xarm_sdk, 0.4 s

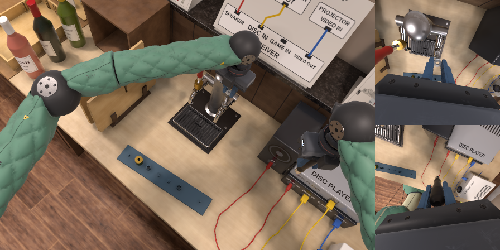R 603 -536 392, 0 0 -100, 17 -99 0, 26. L 839 -308 266, 0 0 -100, -42 -91 0, 18. Base. Camera 269 -274 1073, 45 7 -89, 27 -96 6
right.set_servo_cartesian([603.0, -535.7, 392.4, 179.9, 0.2, 9.5])
right.set_gripper_position(204)
left.set_servo_cartesian([838.6, -308.3, 266.5, -179.9, 0.2, -24.8])
left.set_gripper_position(140)
base.move(0.0, 0.0, 0.0)

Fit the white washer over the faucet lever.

right.set_servo_cartesian([602.8, -536.0, 392.6, 179.9, 0.2, 9.5])
right.set_gripper_position(3)
left.set_servo_cartesian([839.2, -308.7, 250.9, -179.9, 0.2, -24.8])
left.set_gripper_position(102)
base.move(0.0, 0.1, 0.0)
